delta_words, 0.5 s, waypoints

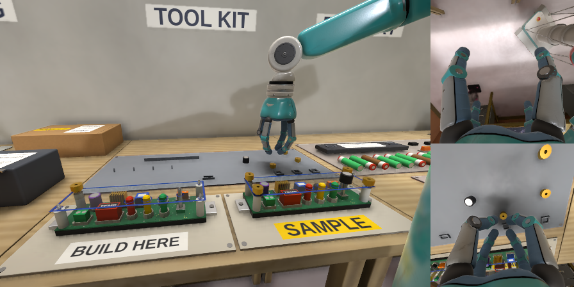R 150 146 438, -1 100 1, 65 1 -76, 23, tips 0 -18 124, 18 0 123, 0 18 123, -18 0 124. L -446 -92 -215, 0 100 0, 70 0 72, 126, tips 0 73 123, 73 0 123, 0 -73 123, -73 0 123. Base. Head -46 17. Camera 1056, 0 29 96, 100 0 0

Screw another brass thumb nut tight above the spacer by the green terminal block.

R right 2 down 42 cw 1 tipright 1 close 9t500506500i496500501m500495500r506500500 B500500500
